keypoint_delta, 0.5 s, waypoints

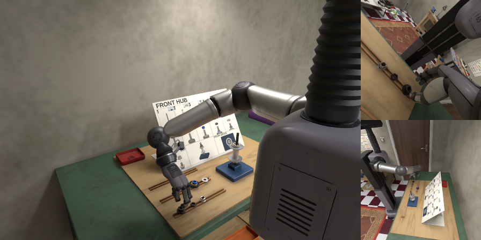R -3 482 556, 0 100 0, 58 0 -81, 27, tips 13 20 104, 20 59 105, 5 59 106, -9 34 55. Base. Camera 549, 0 37 93, 100 1 0

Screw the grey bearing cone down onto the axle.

R501530500496500502501499495t500500500i500500500m500500500r500500500 B500500500
